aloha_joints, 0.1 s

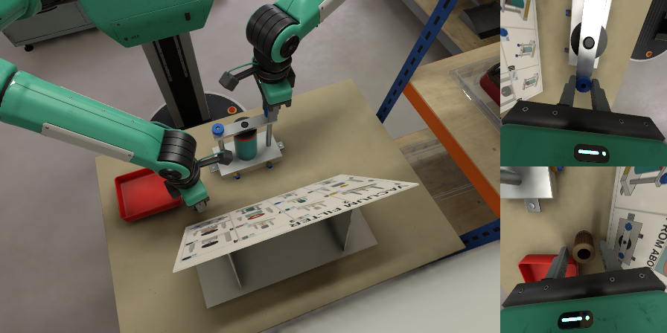R joints 114 12 -133 95 -65 53 146, 581 -52 54, 0 0 -100, 98 18 0, 52. L joints 119 41 -116 119 -74 75 158, 493 169 177, 0 0 -100, -100 4 0, 25. Torso joints 594. Base. Camera 888 -3 745, -44 13 -89, 34 94 -3
[2.070, 0.723, -2.017, 2.070, -1.295, 1.309, 2.755, 0.23, 1.984, 0.209, -2.327, 1.663, -1.140, 0.925, 2.542, 0.48, 0.594, 0.000, 0.000, 0.000]

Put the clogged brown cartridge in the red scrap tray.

[2.048, 0.726, -1.995, 2.070, -1.311, 1.329, 2.367, 0.00, 1.985, 0.210, -2.326, 1.663, -1.139, 0.927, 2.541, 0.48, 0.593, 0.000, 0.000, 0.000]
